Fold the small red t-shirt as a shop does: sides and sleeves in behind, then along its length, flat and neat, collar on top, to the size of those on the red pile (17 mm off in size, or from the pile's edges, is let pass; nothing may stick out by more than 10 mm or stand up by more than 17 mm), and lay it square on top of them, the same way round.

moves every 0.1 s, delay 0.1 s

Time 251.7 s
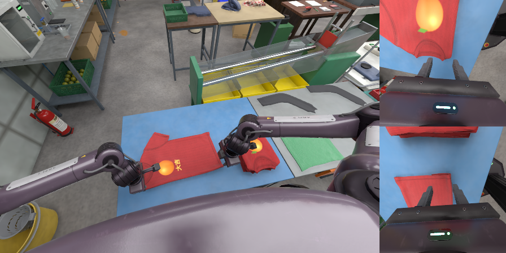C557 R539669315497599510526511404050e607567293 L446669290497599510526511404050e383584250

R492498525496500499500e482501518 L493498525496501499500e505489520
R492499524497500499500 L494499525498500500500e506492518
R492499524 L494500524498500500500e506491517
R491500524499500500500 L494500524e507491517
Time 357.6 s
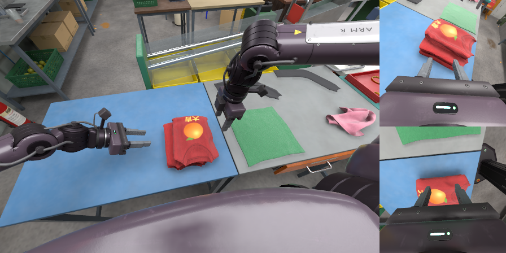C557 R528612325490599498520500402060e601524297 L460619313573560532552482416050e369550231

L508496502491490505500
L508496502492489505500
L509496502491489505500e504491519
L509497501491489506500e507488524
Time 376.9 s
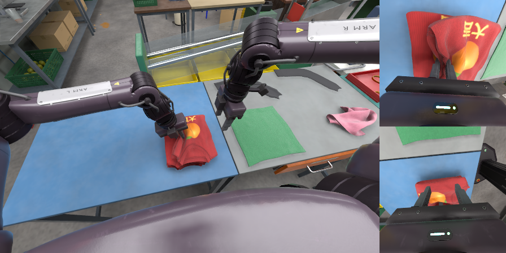C557 R528611325490599498520500402060e601523296 L490635323530595507593469520013e405553284

L502501499501500494494
L501502499501500495500
L501502499501500496500
hold
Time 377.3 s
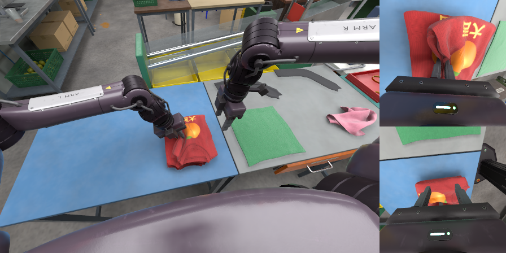C557 R528611325490599498520500402060e601523296 L490635323537592508590462519008e401555282

L501502499500500499500
hold
hold
L501499499500500498500
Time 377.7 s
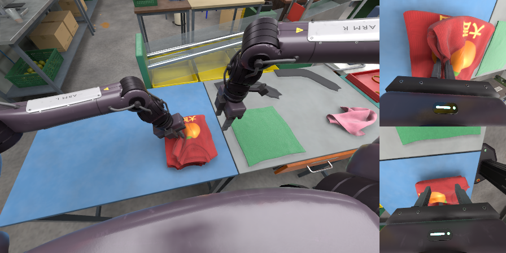C557 R528611325490599498520500402060e601523296 L490635323538592508590461519008e401555281

L501497499501500495500
L499496498502500492500
L498496498502501490500e483505486
L497496498502500489500
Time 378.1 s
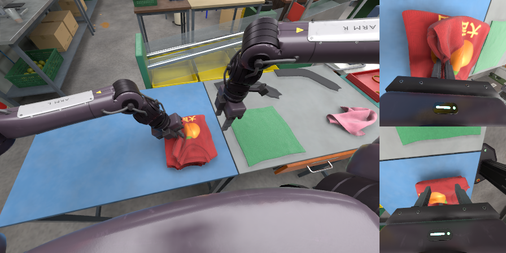C557 R528610325490599498521500402060e601523296 L490633322548587510586451518008e395557277

L496496498503500489500
L495497498503500488500
L495497498503500488500
L495498498502500490500
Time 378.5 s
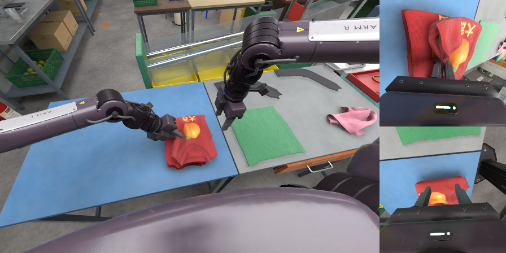C557 R528610325490599498520500402060e601523296 L488632322562577513576437516008e387561268

L495499498502500491500
L495499498502500493500
L496499498501500495500
hold
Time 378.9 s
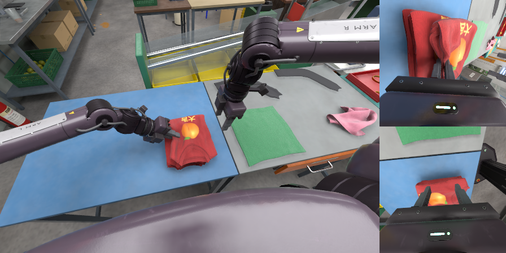C557 R528610325490599498520500402060e601523296 L487632322570570515569429514008e383564263

L499500499500500499500
hold
hold
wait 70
L499499499501500499500
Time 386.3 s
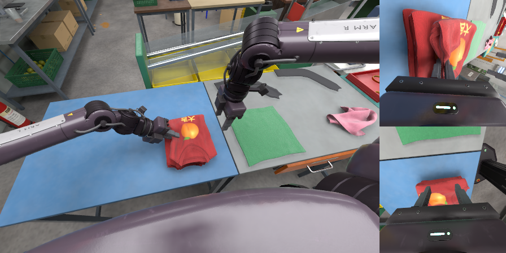C557 R528610325490599498520500402060e601523296 L486632322570570515568428515008e383564262

L498499499501500498500
L497499498500500497500
L495499498500500497500
L494500498501500497500
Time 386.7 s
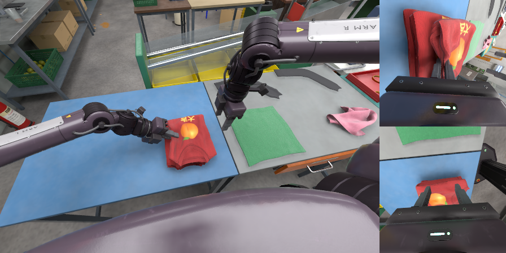C557 R528610325490599498520500402060e601523296 L485632321573567515566426514008e382565260

L495500498
L495499497501500498500
L494499498501500497500
L494499498500500498500
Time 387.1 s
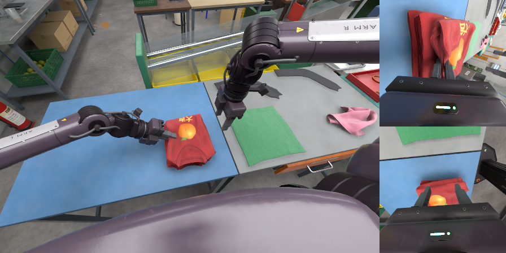C557 R528610325490599498520500402060e601523296 L483632321575564516563423513008e380565257

L495499498
hold
hold
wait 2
R500501498500500500491 L499500499
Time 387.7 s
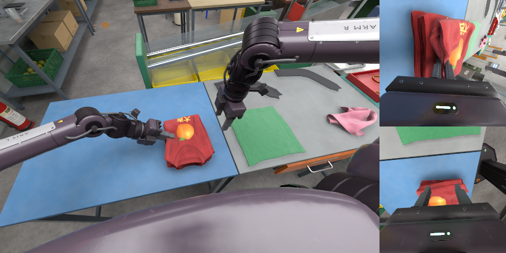C557 R528610325490599498520500402060e601523296 L481632321575564516563423513008e379565256

R501503497 L498500499500500500508
R501504497 L500499499
R501504497 L502497499500500500514
R501504496 L503497499
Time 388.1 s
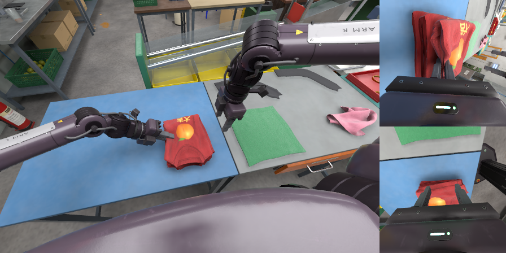C557 R529612325490599498521500402060e601524296 L481632321575564516563423514010e380565256

R501504496 L502497500
R501505496
R501506496 L499499499
R501506496 L497500498
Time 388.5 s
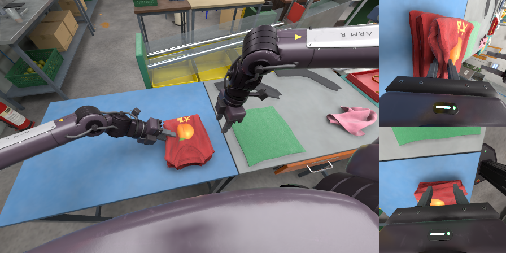C557 R529614323490599498520500402051e602525296 L482631321575564516563423514022e380565257

R502507495 L495500498e499495500
R502507495 L494499497e498495498
R501506496 L493499497
R501507496 L492500497
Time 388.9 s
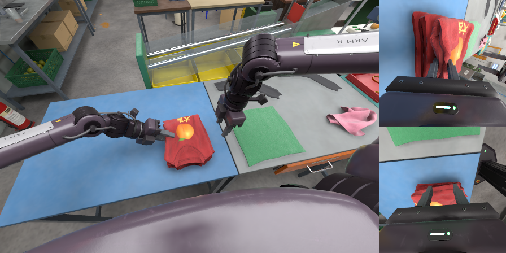C557 R530618322490599498520500402051e602527296 L480632320575564516563423513022e378564255

R502507495 L491500497
R502507495 L491500497
R501507495 L492500497
R501507495 L491500497
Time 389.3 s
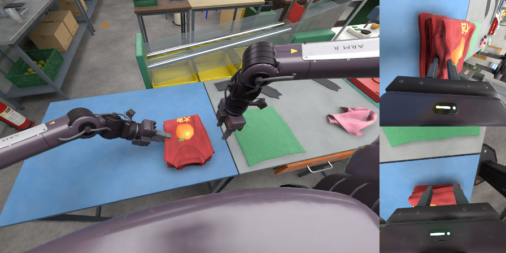C557 R531621320490599498520500402051e603529296 L476632319575564516563423514022e377563252

R502506496 L491500497
R502506496 L491500497
R501506496 L490500497
R501505496 L490499497
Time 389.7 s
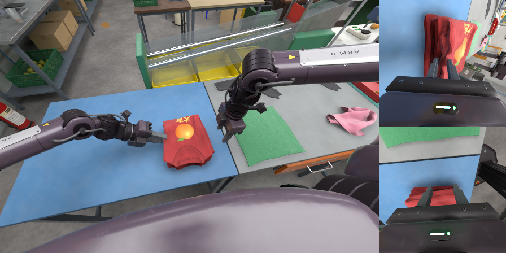C557 R531625319490599498520500402051e604530296 L472632319575564516563423514022e376563249

R501505496 L490498497
R501505497 L489497497
R501504497 L489496497
R501503497 L489496497
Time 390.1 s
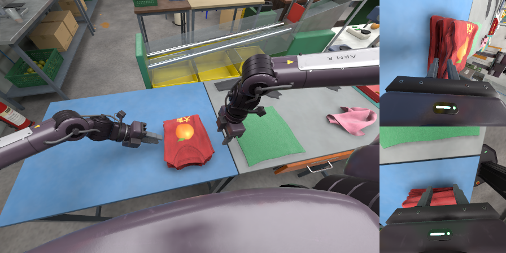C557 R532627318490599498520500402051e604531296 L467631318575564516563423514022e374562246

R501503497 L491496497
R501502498 L495497498
hold
hold
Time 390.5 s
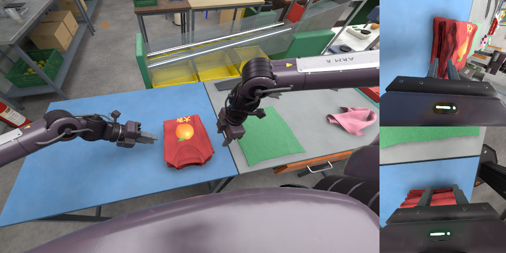C557 R532628317490599498520500402051e604532297 L464630317575564516563423514022e373561244

hold
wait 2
R500500499500500500495 L500499497502503502508
R500502499 L499500496503506503500
R500503499 L499500495503508504500
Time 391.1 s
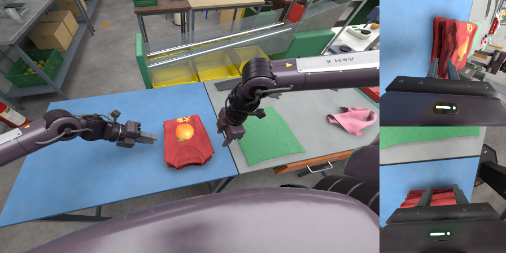C557 R532629317490599498520500402051e604532297 L464630317574565515565424510022e373560245

R500503499 L499500495503509505500
R500503499500500499500 L499500495504510506500
R499503499 L500499494505511506500e503492511
R499503499 L500500494505512506500e504490513
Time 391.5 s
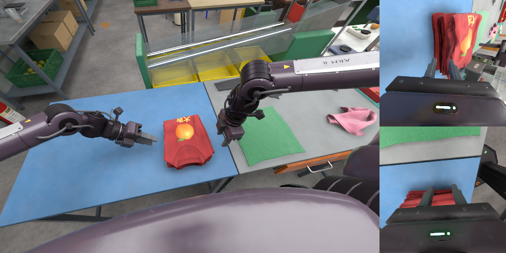C557 R532630317491600498521500402046e603533298 L463630315571570508571429496030e374558248

R500503499 L499500493505513507500e505492513
R500503499501500499500 L499500494505513507500
R499504499 L500500493505514508500
R498504498 L500500493506515508500
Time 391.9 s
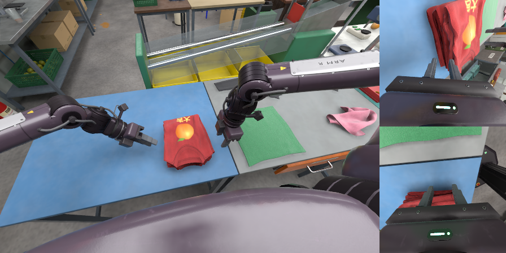C557 R531632317492600498520500402046e602533299 L463631312564577500575438476030e376554254

R499504498 L500501493506515508500
R499503499500500499500 L501501493506515508500
R499503499 L502500493506515509500
R498503499 L501501493506515509500
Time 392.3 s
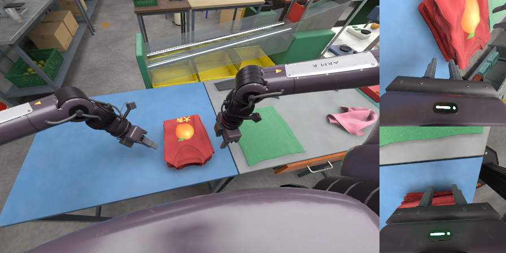C557 R531634317493600498520500402046e600533300 L463631309553585494574451454030e379551259

R498503498 L501501493506516509500
R498503498501500499500 L502501493506516509500
R498503499 L502501494506515508500e511488515
R498502499500500499500 L502501494506515508500
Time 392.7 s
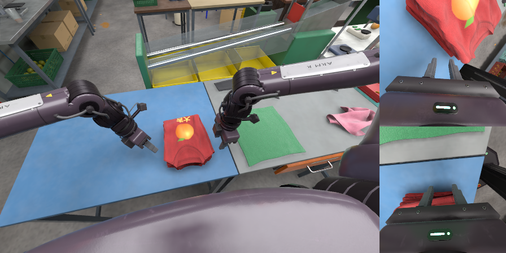C557 R530635317494600499520500402046e599533302 L464632307539592491565466433030e384546265

R498501498 L503500494506515508500
R498501498 L503501494506515508500
R498501499500500499500 L503501494506514508500
R498501499 L503501495506513508500
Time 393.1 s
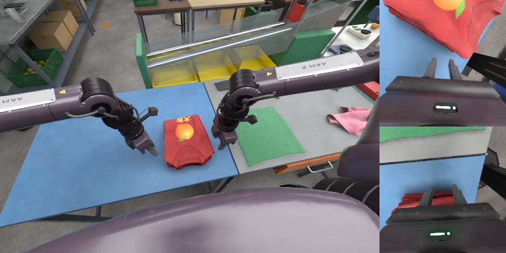C557 R529636316495600499520500402046e597533303 L465632305525596493551480416030e389543271

R498501498 L503501495505513507500
R498501499 L502501495504512506500
R498501499501500499500 L502501496504511506500
L503501496504510506500
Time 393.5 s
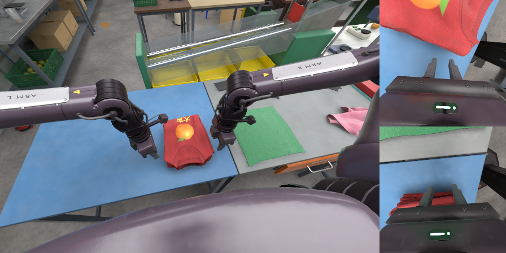C557 R528637316496600499520500402046e595534304 L466633303514599496536491407030e394540276

R498500498 L503501496504509505500
L502500497504508504500
R498499499 L502500497503507503500
R497499498 L504500498502504502500
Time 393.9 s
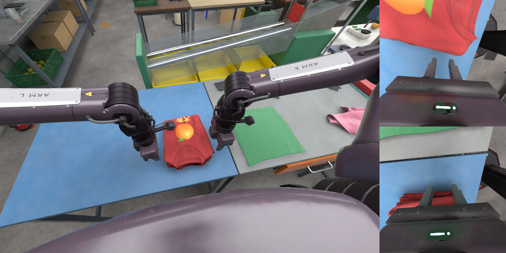C557 R527637316496600499520500402046e594534305 L467633302507600500523499403030e398539279

R495499498 L505500500
R494499498 L505500501
R494498498 L505501500e506498504
R494497498 L505501500500500500500
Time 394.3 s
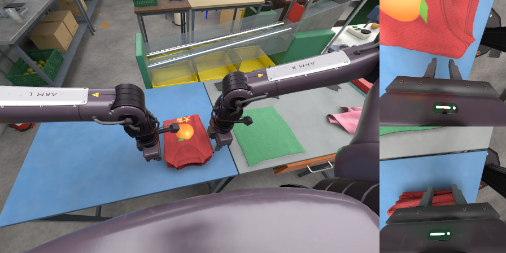C557 R525637316496600499520500402046e592533306 L470634302505600501521500402030e401538281

R494496497 L504500500
R495496497 L504500499
R495496498 L504500499
R494497498 L504501500
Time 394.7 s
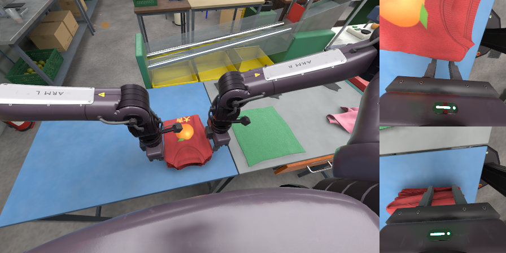C557 R523636315496600499520500402046e591533307 L472634302505600501521500402030e403538282

R494498498 L504501500
R494499498 L503501500
R494499498 L503501500
R494499498 L503501500
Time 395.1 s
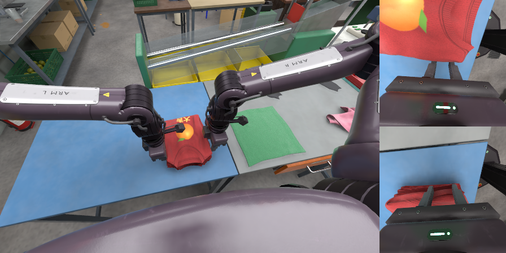C557 R520636315496600499520500402046e588533308 L473635303505600501521500402030e404539283

R494500497 L503500499
R494500497 L502500499
R495499498 L502500499
R496499499 L502500499
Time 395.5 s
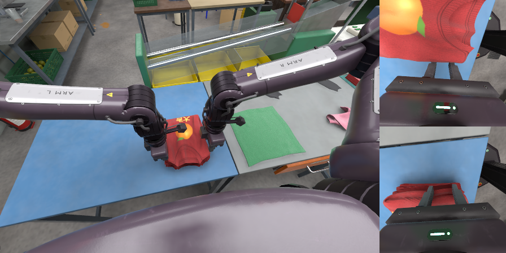C557 R518635314496600499520500402046e586533309 L475636303505600501521500402030e405539284

R497499499
hold
hold
hold
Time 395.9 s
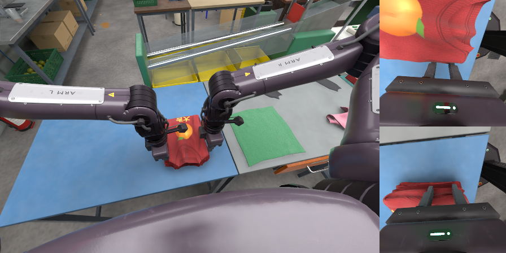C557 R517635314496600499520500402046e586533310 L475636303505600501521500402030e406539284

L498500499
R499499499 L497500499
R499498499 L495499498
L493499497
R499499498 L492499497
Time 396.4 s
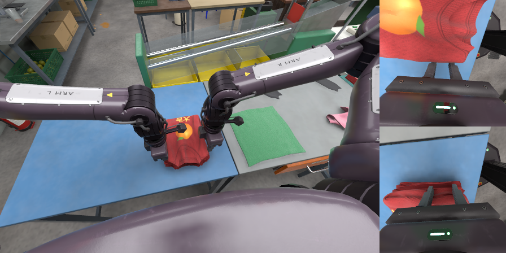C557 R517635314496600499520500402046e586532309 L474636303505600501521500402030e404539283

R499499498 L491499497
L490498497
R499498499 L491498497500500500540
R498498499 L493498498500500499540
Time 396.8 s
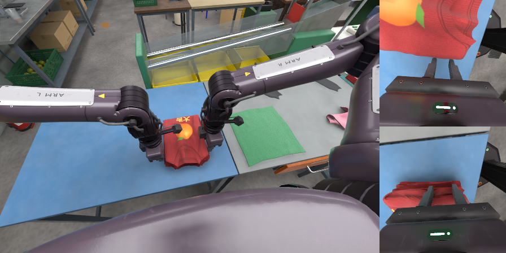C557 R517635314496600499520500402046e586532310 L470635302505600501521500402030e400539280

L495498500501500498540
R500499499 L496498501501500497540
L496498500501500496540
R502499499 L496498500501500496540
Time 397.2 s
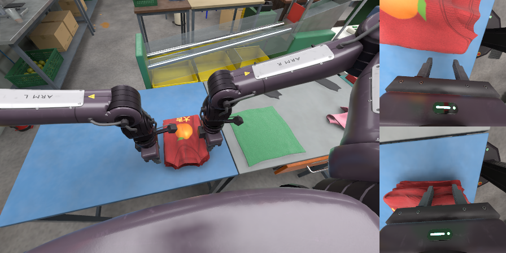C557 R517634314496600499520500402046e585532310 L467635302509600502521500402065e396539277

R504498500 L496498500501500497540
R506498500 L496497500500500497500
R507499500 L496497501500500496500
R509499501 L496497502501500496500
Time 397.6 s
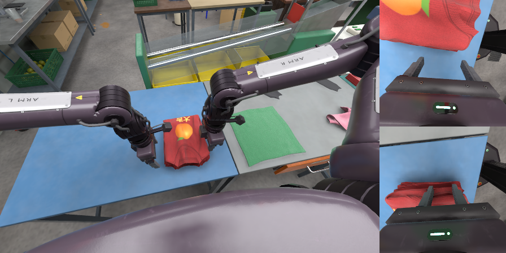C557 R519634314496600499520500402046e588532308 L466634303514599503521500402107e391540273

R510497502500500500534 L496497501501500496500
R509495502 L496497501501500495500
R508493503 L496497502502500495500
R507492504500500501500 L497496502502500494500
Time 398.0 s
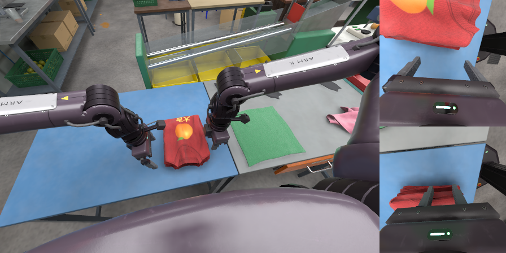C557 R523633315496600499520500402047e592532306 L464633304521598504521500402110e386541268

R507490504 L497496502501500494500
R507489504499500502500e509495492 L497497502501500494500
R506488505 L497497502501500494500
R506487505500500501500 L497496502502500494500
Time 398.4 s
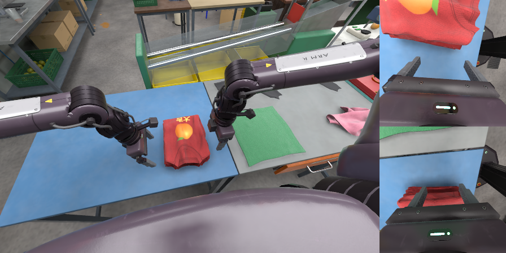C557 R526628318494600498520500402080e597530302 L463631306530595506521500402110e382543262

R504485505500500501500 L497496502502500494500
R503485504500500502500 L498496502501500494500
R503486504 L498496503501500495500
R502486504500500501500 L498497503501500495500
